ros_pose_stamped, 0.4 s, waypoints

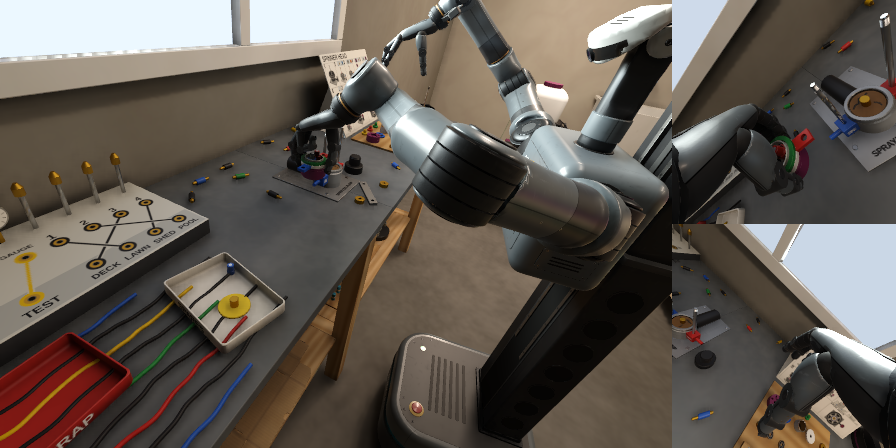R 479 -355 295, 0 0 -100, 100 0 0, 96, tips 17 -13 122, 29 106 123, 6 107 125, -18 107 121. L 591 72 122, 2 14 -99, -99 15 0, 50, tips 17 -8 124, 26 -74 125, 6 -75 125, -13 -42 56. Base. Camera 365 735 442, 18 -80 -57, -94 -30 13
right_pose: {position: {x: 0.4788, y: -0.3553, z: 0.2948}, orientation: {x: -0.707, y: -0.707, z: 0.000, w: 0.001}}
right_gripper: {position: 0.0960}
right_thumb: {thumb_x: 0.0168, thumb_y: -0.0127, thumb_z: 0.1219}
right_index: {index_x: 0.0291, index_y: 0.1060, index_z: 0.1235}
right_middle: {middle_x: 0.0056, middle_y: 0.1070, middle_z: 0.1246}
right_ring: {ring_x: -0.0180, ring_y: 0.1068, ring_z: 0.1211}
left_pose: {position: {x: 0.5908, y: 0.0715, z: 0.1219}, orientation: {x: -0.649, y: 0.757, z: 0.046, w: 0.051}}
left_gripper: {position: 0.0501}
left_thumb: {thumb_x: 0.0168, thumb_y: -0.0076, thumb_z: 0.1235}
left_index: {index_x: 0.0260, index_y: -0.0737, index_z: 0.1249}
left_middle: {middle_x: 0.0056, middle_y: -0.0748, middle_z: 0.1246}
left_ring: {ring_x: -0.0135, ring_y: -0.0420, ring_z: 0.0564}
base: {forward: 0.0000, left: 0.0000, turn_left: 0.000}

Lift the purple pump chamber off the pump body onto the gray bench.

right_pose: {position: {x: 0.4790, y: -0.3554, z: 0.2947}, orientation: {x: -0.707, y: -0.707, z: 0.000, w: 0.000}}
left_pose: {position: {x: 0.5904, y: 0.0859, z: 0.0506}, orientation: {x: -0.650, y: 0.757, z: 0.046, w: 0.050}}
left_gripper: {position: 0.0353}
left_thumb: {thumb_x: 0.0181, thumb_y: -0.0272, thumb_z: 0.1218}
left_index: {index_x: 0.0251, index_y: -0.0621, index_z: 0.1227}
left_middle: {middle_x: 0.0056, middle_y: -0.0653, middle_z: 0.1223}
left_ring: {ring_x: -0.0133, ring_y: -0.0417, ring_z: 0.0571}
